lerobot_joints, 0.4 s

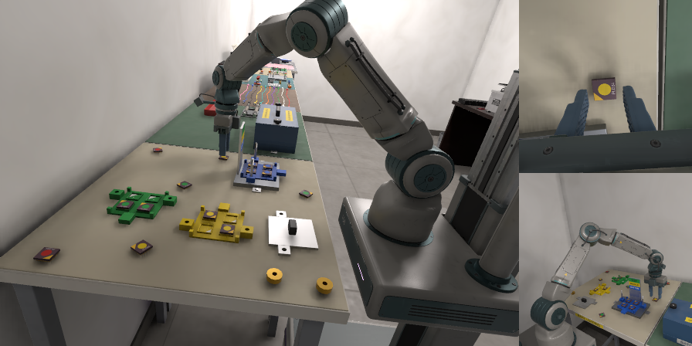R joints -2 42 -45 93 33 59 -50, 543 -256 35, 0 0 -100, -5 -100 0, 38. Torso joints 457. Camera 403 645 393, 2 -90 -43, -99 -7 10
{"j1.pos": -2.2, "j2.pos": 42.0, "j3.pos": -44.7, "j4.pos": 93.1, "j5.pos": 33.1, "j6.pos": 58.9, "j7.pos": -49.6, "grip.pos": 35, "t1.pos": 457.0}

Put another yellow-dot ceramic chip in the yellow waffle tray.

{"j1.pos": -2.1, "j2.pos": 42.3, "j3.pos": -44.5, "j4.pos": 93.4, "j5.pos": 33.4, "j6.pos": 58.3, "j7.pos": -49.8, "grip.pos": 35, "t1.pos": 456.7}
